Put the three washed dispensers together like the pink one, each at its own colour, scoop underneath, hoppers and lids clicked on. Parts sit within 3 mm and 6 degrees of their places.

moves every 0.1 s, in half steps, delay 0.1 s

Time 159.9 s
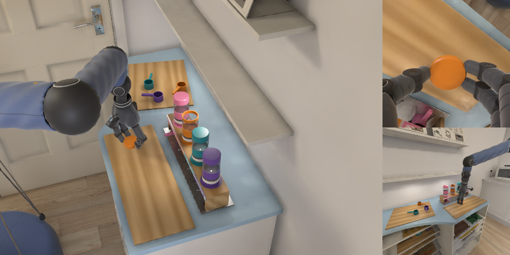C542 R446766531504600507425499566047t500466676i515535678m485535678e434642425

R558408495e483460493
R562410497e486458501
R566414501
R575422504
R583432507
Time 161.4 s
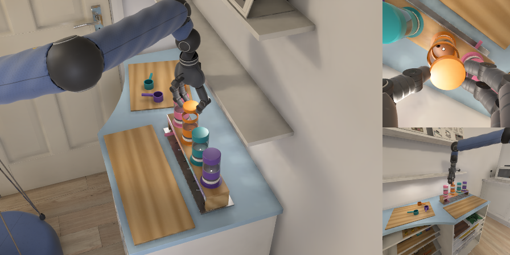C542 R500733537503600506425498566047t500466676i515535678m485535678e435627442

hold
hold
hold
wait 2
R495498490498500502500
R494500480497500506500
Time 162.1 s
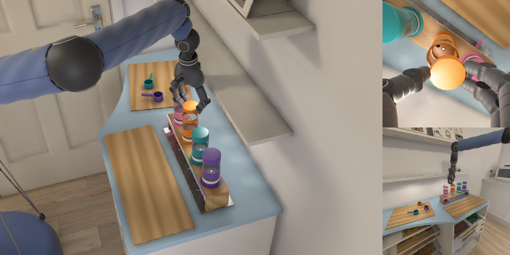C542 R500733537504600506425499566047t500466676i515535678m485535678e435627442

R494506480497500508500
R495512486497500506500
R498514494
R498510500
R496506500
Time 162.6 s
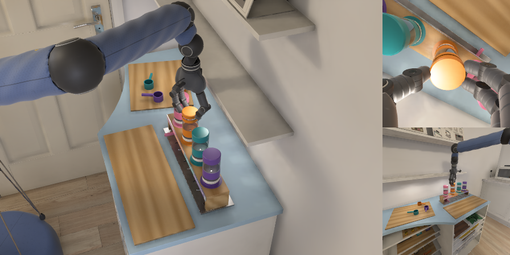C542 R499736533499600504425497566047t500466676i515535678m485535678e436628443

R496506500
hold
R498502500
R496502500
R496506500
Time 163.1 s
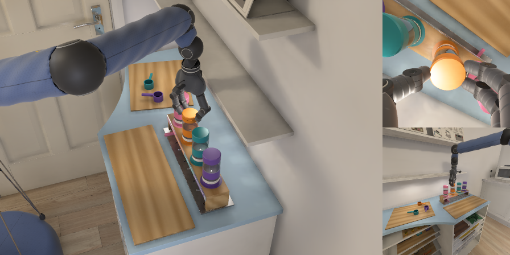C542 R499738533499600504425497566047t500466676i515535678m485535678e437629443

R496508500
R498512500
R498514500
R496514500
R496514500
hold
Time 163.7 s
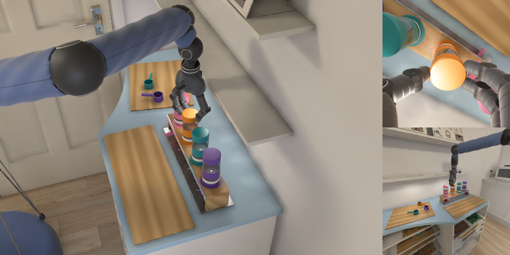C542 R499738533499600504425497566047t500466676i515535678m485535678e437630442

R496506498
R496500498
R496500500
R496500500
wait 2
R496498500t500514497i500489498m500488498
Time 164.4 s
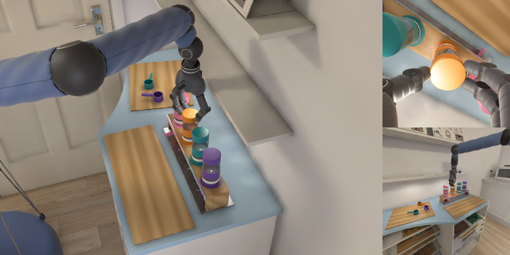C542 R499738533499600504425497566048t500465676i515536678m485535678e437630442

Rt500501500i500499500m500499500
R496496500t500499500i500501500m500501500
R496494500t500498500i500503500m500503500
R496478500t500497500i500503500m500503500e499490506
R498460500t500492500i500508500m500508500e495480506
R496446502t500488500i500509500m500511500e493476507
R496444502t500491500m500508500e489468511
R498464500e493476511
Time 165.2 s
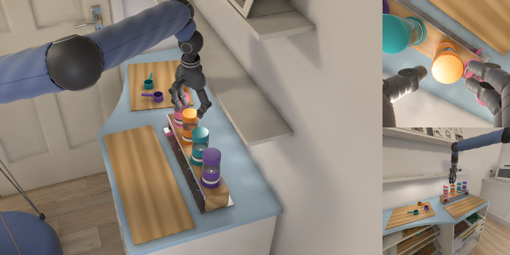C542 R499731533499600504425497566065t500456676i515544678m485544678e435625443

R498486500
R498498500
hold
R494494502t500504501i500496500m500496500
R481486512t500512501i500488500m500488500
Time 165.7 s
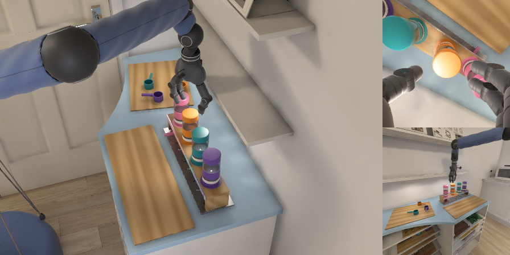C542 R499727533499600504425497566073t500452676i515547678m485547678e434621443

R466480523t500512500i500488500m500488500
R443494537t500512500i500488500m500488500
R424516549t500503499i500498499m500498499
R414534553t500512497i500491498m500491498e509514511
R414540555500502500500t500504500i500495500m500495500e511514517
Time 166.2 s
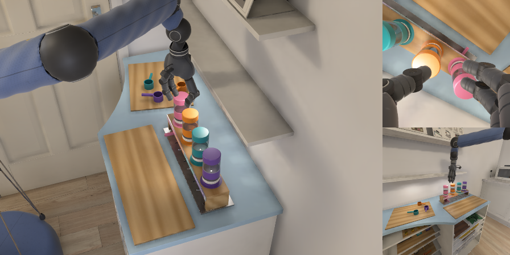C542 R488727540500600504425497566046t500466677i515534678m485534678e434621444

R418544557500510500500i500496501m500496501e516522521
R423548563502520498500t500501500i500499500m500499500e518526527
R431550568504528498500t500512497i500491498m500491498
R438548573504532498500t500499500i500499500m500499500
R448548579502534496500t500496501
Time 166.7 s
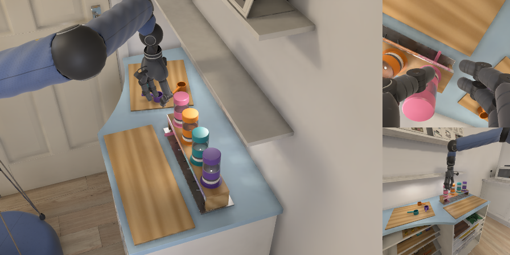C542 R468740556502600504435498576032t500474675i515527677m485528677e437625451

R455548582501534494500t500493502e522526574
R459548586503536494500e521528579
R465544585503536494500e519532583
R471544585503536494500e515534589
R473546587503536494500e512534593
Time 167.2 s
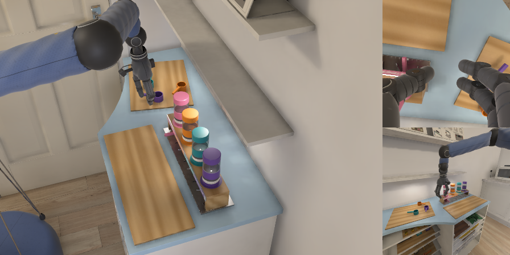C542 R456753578508600504463500593036t500470676i515528678m485528678e443632473

R473546591501536494500e508536602
R478546592501534494500e505540604
R482544592502530496500e500542600
R485540586502524496500e496540595
R488530569502518496500e494532575
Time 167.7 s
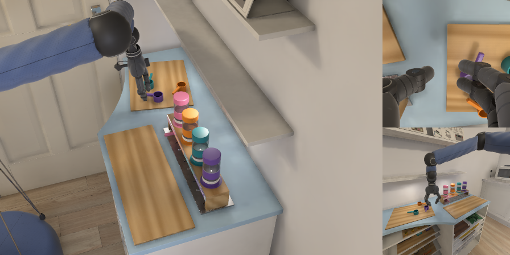C542 R451766602514599501494500600036t500470677i515528678m485528678e444641501

R490520547502510496500
R494508523502504498500
hold
hold
hold
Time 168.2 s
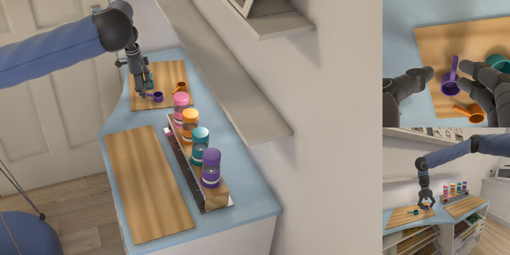C542 R449771613515599500504499600036t500470677i515528678m485528678e443646513

R497498512502502498500
R496500520502506498500
R496500520500506500500
R495500516500504500500
R497498508
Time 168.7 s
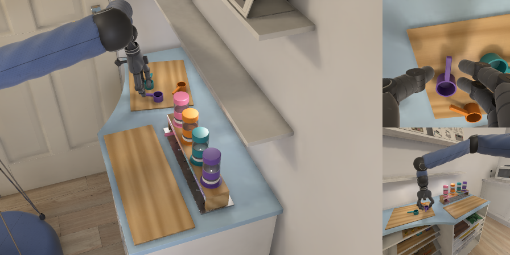C542 R449772616516599501507498600036t500470677i515528678m485528678e443647515

hold
hold
hold
R498512502t500504500i500496500m500496500
R500526502t500505500m500495500
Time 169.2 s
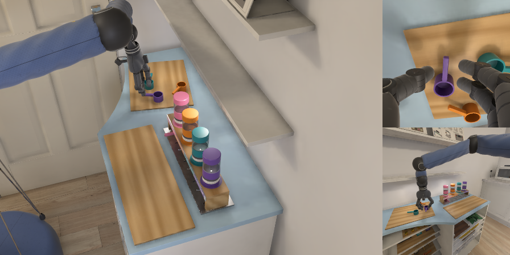C542 R449772617516599501508498600036t500470677i515528678m485528678e442647516

R500532500t500505500i500495500
R500526500t500505500i500495500m500495500
R498518502t500505500i500496500m500495500e501512508
R498510502t500505500i500495500
R496502502t500505500i500495500m500495500
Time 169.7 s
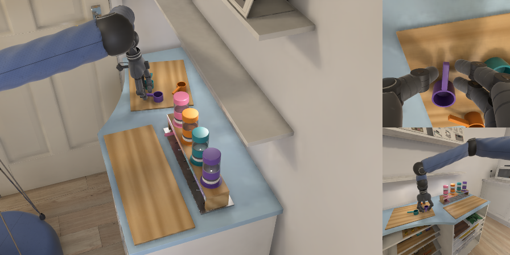C542 R450779617516599501508498600023t500476676i515522678m485522678e443651517

Rt500505500i500495500m500495500
R498498500t500505500i500495500m500495500
Rt500505500i500495500m500495500
Rt500505500i500495500m500495500
Rt500499500i500500499m500499500
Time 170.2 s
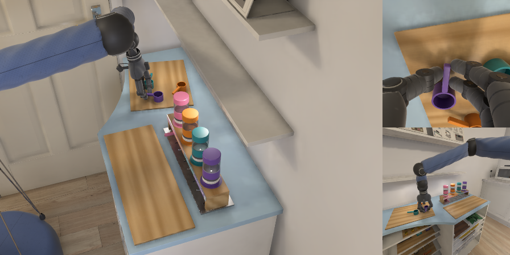C542 R450780617516599501508498600008t500484677i515515678m485515678e443651518

Rt500507497i500495498m500495498
Rt500514493i500490495m500490495
Rt500520491i500485494m500486494
R496496500t500518491
R496482498
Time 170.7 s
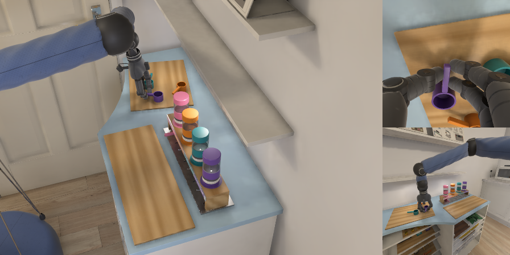C542 R450780617516599501508498600005t500486676i515514677m485513678e443651518

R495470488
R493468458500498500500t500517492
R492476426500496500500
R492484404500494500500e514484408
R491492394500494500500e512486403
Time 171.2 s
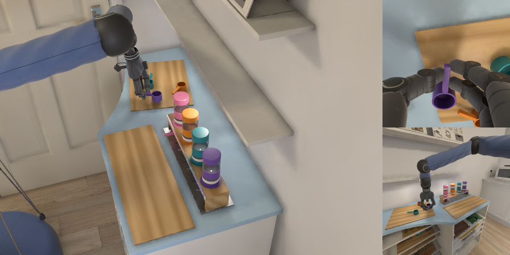C542 R449774609516599501506498600004t500487676i515513677m485513678e445648508

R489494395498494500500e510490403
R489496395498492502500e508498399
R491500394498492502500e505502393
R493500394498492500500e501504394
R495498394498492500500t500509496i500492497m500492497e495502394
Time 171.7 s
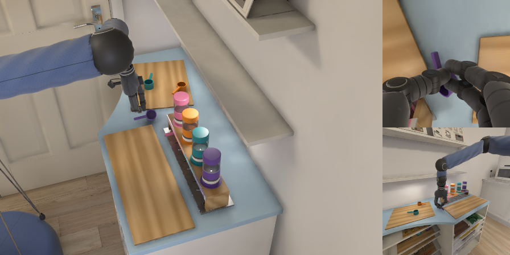C542 R447774580516599503499498600000t500496672i515506675m485506675e447645480

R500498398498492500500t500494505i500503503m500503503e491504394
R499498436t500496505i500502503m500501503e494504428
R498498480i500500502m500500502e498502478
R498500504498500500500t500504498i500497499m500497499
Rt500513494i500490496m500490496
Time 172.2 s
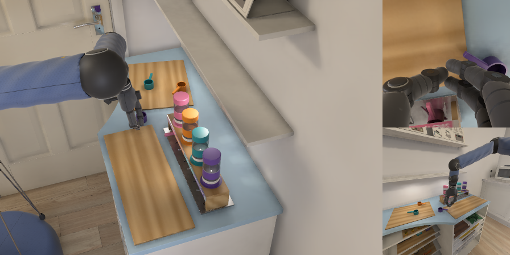C542 R447774560516599503494498600000t500492677i515508678m485508678e445645460

Rt500518490i500486493m500485493
Rt500514493i500489495m500488495
R496496502500490500500t500508495i500494497m500494497
R493496511500478500500t500492500i500508500m500508500
R491494515500462500500t500480502i500521502m500517501
